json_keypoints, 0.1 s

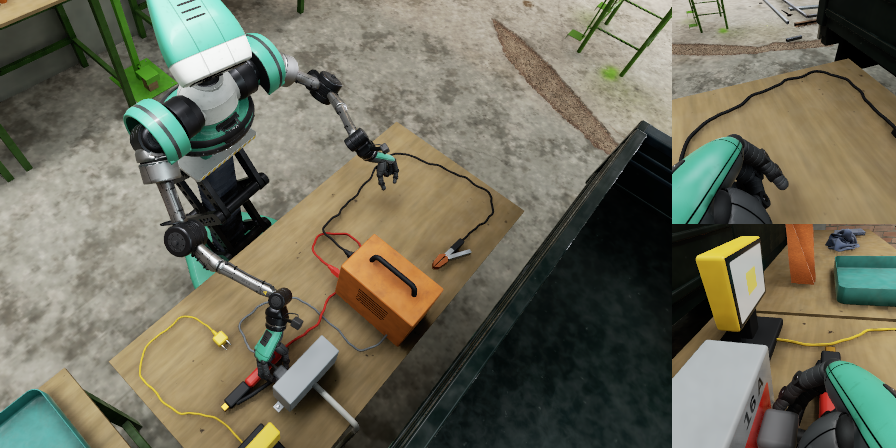R 662 -409 909, 60 -10 -79, -18 -98 -1, 30, tips 9 27 123, 23 71 125, 7 72 126, -10 43 56, -22 42 51. L 535 303 990, 52 -24 -82, -17 -97 18, 27, tips 15 -18 124, 15 -76 125, 6 -43 74, -10 -40 66, -22 -39 59. Base. Camera 887 -653 2281, -26 46 -85, 78 61 10
{"right": {"points": [589.9, -397.2, 1003.7, 666.7, -384.2, 909.1, 658.0, -433.4, 908.4], "thumb": [9.4, 26.6, 122.8], "index": [23.1, 70.8, 125.2], "middle": [6.6, 72.5, 125.5], "ring": [-10.5, 42.8, 55.6], "little": [-22.1, 41.9, 50.8]}, "left": {"points": [472.1, 332.3, 1087.6, 531.1, 280.9, 993.7, 539.0, 326.0, 985.5], "thumb": [14.8, -18.0, 124.5], "index": [15.4, -75.7, 125.5], "middle": [6.5, -43.4, 73.9], "ring": [-9.7, -40.0, 66.0], "little": [-21.5, -38.6, 59.4]}, "base": [0.0, 0.0, 0.000]}

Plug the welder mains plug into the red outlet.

{"right": {"points": [599.1, -394.2, 1000.4, 675.3, -387.8, 906.2, 669.6, -422.5, 905.8], "thumb": [18.9, 62.5, 107.8], "index": [21.4, 50.1, 119.0], "middle": [5.8, 50.2, 117.3], "ring": [-10.7, 42.9, 55.5], "little": [-21.7, 41.9, 50.8]}, "left": {"points": [475.7, 332.4, 1085.9, 534.3, 280.7, 991.8, 542.2, 326.2, 983.5], "thumb": [14.7, -17.5, 124.8], "index": [15.3, -76.3, 125.5], "middle": [5.7, -44.1, 73.3], "ring": [-9.8, -40.2, 65.4], "little": [-21.3, -39.1, 59.2]}}
